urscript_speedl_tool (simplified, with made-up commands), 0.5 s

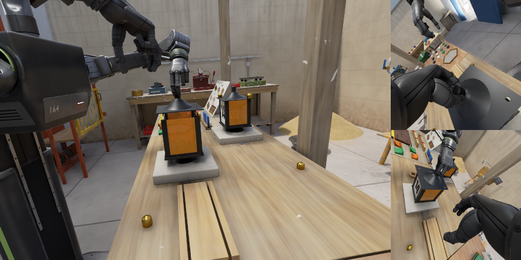R -114 -24 414, 0 100 0, 72 0 69, 48, tips 12 9 105, 20 70 105, 5 70 105, -8 33 56, -18 33 50. L -67 56 675, 0 100 -1, 1 1 100, 14, tips 13 -25 104, 20 -52 105, 5 -52 106, -9 -36 47, -18 -35 43. Base. Camera 339, -2 28 96, 100 8 0

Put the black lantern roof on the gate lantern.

right: speedl(in_tool([0.000, 0.000, 0.000, 0.00, 0.00, 0.00]), a=5)
right: rq_move(102)
right: set_thumb([0.000, 0.000, 0.000])
right: set_index([0.000, 0.000, 0.000])
right: set_middle([0.000, 0.000, 0.000])
right: set_ring([0.000, 0.000, 0.000])
right: set_little([0.000, 0.000, 0.000])
left: speedl(in_tool([-0.001, 0.001, 0.010, 0.00, -0.02, 0.06]), a=5)
left: rq_move(255)
left: set_thumb([0.000, 0.000, 0.000])
left: set_index([0.000, 0.000, 0.000])
left: set_middle([0.000, 0.000, 0.000])
left: set_ring([0.000, 0.000, 0.000])
left: set_little([0.000, 0.000, 0.000])
set_base([0.000, 0.000, 0.000])
